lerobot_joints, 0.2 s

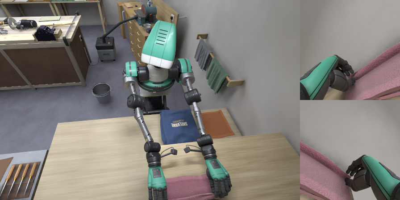R joints 95 -3 -35 17 1 -23 35, 871 -120 378, 71 -1 -70, 70 0 71, 11, tips 15 34 124, 21 60 125, 4 60 125, -13 61 122, -28 62 110. L joints 95 -4 -32 16 -2 -22 35, 871 117 382, 73 0 -69, -69 0 -73, 11, tips 15 -34 124, 21 -61 125, 4 -60 125, -12 -61 121, -27 -63 109. Torso joints 246. Base. Camera 929 -198 1126, -63 10 -77, 14 99 2
{"right_j1.pos": 94.9, "right_j2.pos": -3.0, "right_j3.pos": -35.1, "right_j4.pos": 16.6, "right_j5.pos": 0.6, "right_j6.pos": -23.0, "right_j7.pos": 34.6, "right_grip.pos": 12, "right_thumb_x.pos": 15.0, "right_thumb_y.pos": 33.9, "right_thumb_z.pos": 124.1, "right_index_x.pos": 21.3, "right_index_y.pos": 59.7, "right_index_z.pos": 125.3, "right_middle_x.pos": 3.8, "right_middle_y.pos": 60.4, "right_middle_z.pos": 125.3, "right_ring_x.pos": -12.5, "right_ring_y.pos": 60.5, "right_ring_z.pos": 121.8, "right_little_x.pos": -27.9, "right_little_y.pos": 62.1, "right_little_z.pos": 109.6, "left_j1.pos": 94.9, "left_j2.pos": -3.8, "left_j3.pos": -32.2, "left_j4.pos": 16.2, "left_j5.pos": -2.2, "left_j6.pos": -22.0, "left_j7.pos": 34.8, "left_grip.pos": 12, "left_thumb_x.pos": 15.3, "left_thumb_y.pos": -34.4, "left_thumb_z.pos": 123.7, "left_index_x.pos": 21.3, "left_index_y.pos": -60.5, "left_index_z.pos": 125.2, "left_middle_x.pos": 3.8, "left_middle_y.pos": -60.5, "left_middle_z.pos": 124.9, "left_ring_x.pos": -12.5, "left_ring_y.pos": -61.0, "left_ring_z.pos": 121.2, "left_little_x.pos": -27.4, "left_little_y.pos": -63.1, "left_little_z.pos": 109.1, "t1.pos": 246.4, "forward.pos": 0.0, "left.pos": 0.0, "turn_left.pos": 0.0}

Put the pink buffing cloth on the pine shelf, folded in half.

{"right_j1.pos": 96.5, "right_j2.pos": -4.2, "right_j3.pos": -35.1, "right_j4.pos": 13.1, "right_j5.pos": 0.6, "right_j6.pos": -21.5, "right_j7.pos": 34.6, "right_grip.pos": 22, "right_thumb_x.pos": 15.0, "right_thumb_y.pos": 25.6, "right_thumb_z.pos": 125.1, "right_index_x.pos": 21.3, "right_index_y.pos": 62.6, "right_index_z.pos": 124.9, "right_middle_x.pos": 3.8, "right_middle_y.pos": 62.9, "right_middle_z.pos": 125.3, "right_ring_x.pos": -12.5, "right_ring_y.pos": 63.2, "right_ring_z.pos": 121.8, "right_little_x.pos": -27.9, "right_little_y.pos": 64.5, "right_little_z.pos": 109.6, "left_j1.pos": 97.2, "left_j2.pos": -5.1, "left_j3.pos": -32.1, "left_j4.pos": 11.6, "left_j5.pos": -1.9, "left_j6.pos": -20.5, "left_j7.pos": 34.7, "left_grip.pos": 19, "left_thumb_x.pos": 14.4, "left_thumb_y.pos": -28.5, "left_thumb_z.pos": 124.8, "left_index_x.pos": 21.3, "left_index_y.pos": -63.0, "left_index_z.pos": 125.2, "left_middle_x.pos": 3.8, "left_middle_y.pos": -63.0, "left_middle_z.pos": 125.2, "left_ring_x.pos": -12.5, "left_ring_y.pos": -63.9, "left_ring_z.pos": 121.2, "left_little_x.pos": -27.4, "left_little_y.pos": -64.8, "left_little_z.pos": 109.1, "t1.pos": 246.3, "forward.pos": -0.2, "left.pos": 0.0, "turn_left.pos": 0.0}
